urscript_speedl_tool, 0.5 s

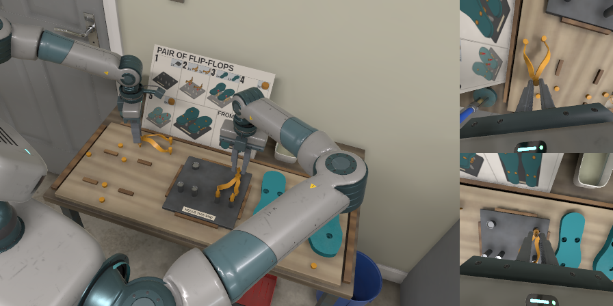R 105 887 768, 1 100 1, 96 -1 -29, 20. L -228 909 898, 0 100 0, 8 0 -100, 16. Base. Camera 978, 6 73 68, 100 -9 0

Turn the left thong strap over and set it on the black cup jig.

speedl(in_tool([0.000, 0.000, 0.000, 0.00, 0.00, 0.00]), a=5) # right
rq_move(216) # right
speedl(in_tool([0.001, 0.001, -0.059, 0.00, 0.00, 0.00]), a=5) # left
rq_move(255) # left
set_base([0.000, 0.000, 0.000])
